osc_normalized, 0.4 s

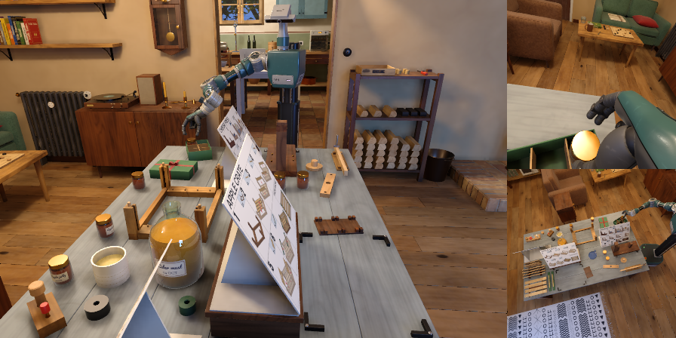R 621 -334 107, 41 1 -91, 1 -100 0, 60, tips 15 9 124, 24 85 125, 6 84 125, -10 41 65, -22 40 58. Base. Camera 2114 659 656, -85 -36 -40, -38 92 -1

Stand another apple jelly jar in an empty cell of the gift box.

[0.139, 0.119, 0.504, 0.003, -0.004, 0.175, -0.26, 0.000, 0.000, 0.000, 0.000, 0.000, 0.000, 0.000, 0.000, 0.000, 0.000, -0.001, 0.006, 0.005, -0.009, 0.011, 0.000, 0.000, 0.000]
